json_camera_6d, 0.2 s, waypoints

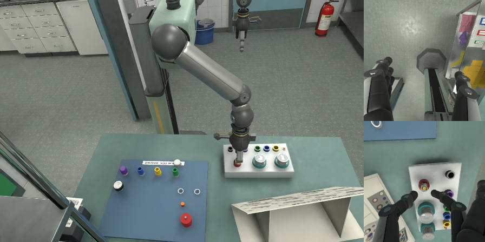R 229 140 994, 11 67 73, 7 -74 67, 27, tips 0 -23 145, 23 102 129, 0 21 147, -23 102 129. L 339 -449 1383, 12 69 71, -14 72 -68, 126, tips 0 76 145, 23 -74 147, 0 -74 147, -23 -74 147. Base. Camera 945, -12 -69 -71
{"right": {"position": [0.229, 0.140, 0.994], "rotation": [-0.992, 0.025, 0.123, 0.065, -0.738, 0.672], "gripper": 0.027, "thumb": [0.000, -0.023, 0.145], "index": [0.023, 0.102, 0.129], "middle": [0.000, 0.021, 0.147], "ring": [-0.023, 0.102, 0.129]}, "left": {"position": [0.339, -0.449, 1.383], "rotation": [0.983, 0.020, -0.183, -0.141, 0.719, -0.680], "gripper": 0.126, "thumb": [0.000, 0.076, 0.145], "index": [0.023, -0.074, 0.147], "middle": [0.000, -0.074, 0.147], "ring": [-0.023, -0.074, 0.147]}, "base": [0.000, 0.000, 0.000]}

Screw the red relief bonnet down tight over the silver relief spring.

{"right": {"position": [0.229, 0.139, 0.993], "rotation": [-0.992, 0.023, 0.123, 0.066, -0.734, 0.676], "gripper": 0.026, "thumb": [0.000, -0.023, 0.145], "index": [0.023, 0.102, 0.129], "middle": [0.000, 0.022, 0.147], "ring": [-0.023, 0.101, 0.130]}, "left": {"position": [0.339, -0.449, 1.383], "rotation": [0.983, 0.019, -0.184, -0.141, 0.719, -0.681], "gripper": 0.126, "thumb": [0.000, 0.076, 0.145], "index": [0.023, -0.074, 0.147], "middle": [0.000, -0.074, 0.147], "ring": [-0.023, -0.074, 0.147]}, "base": [0.000, 0.000, 0.000]}
